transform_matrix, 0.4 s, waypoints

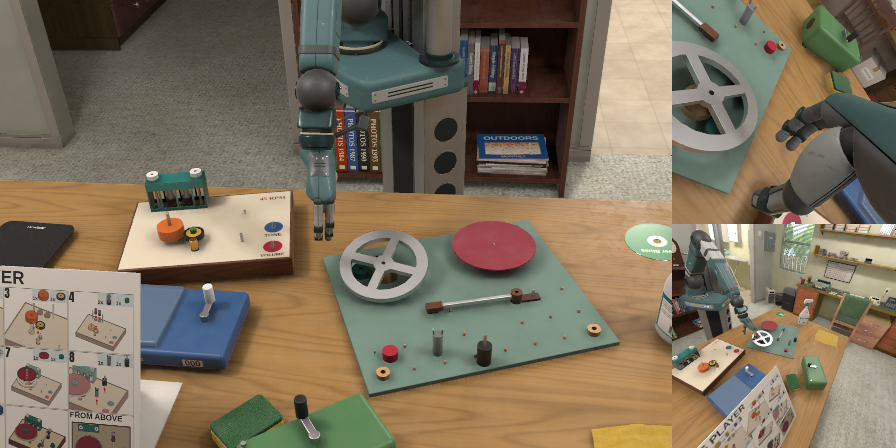R 328 471 118, 1 -19 -98, 37 91 -17, 58, tips 15 10 124, 24 83 125, 6 83 125. Base. Camera 680 1598 924, -26 -78 -57, -93 36 -6
matrix: -0.927 0.374 0.014 0.328 0.365 0.912 -0.186 0.471 -0.083 -0.167 -0.982 0.118; gripper: 0.058; thumb: 0.015 0.010 0.124; index: 0.024 0.083 0.125; middle: 0.006 0.083 0.125
base: 0.000 0.000 0.000

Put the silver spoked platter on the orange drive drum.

matrix: -0.990 0.064 0.124 0.249 0.033 0.972 -0.234 0.560 -0.136 -0.228 -0.964 0.088; gripper: 0.057; thumb: 0.015 0.011 0.124
base: 0.000 0.000 0.001
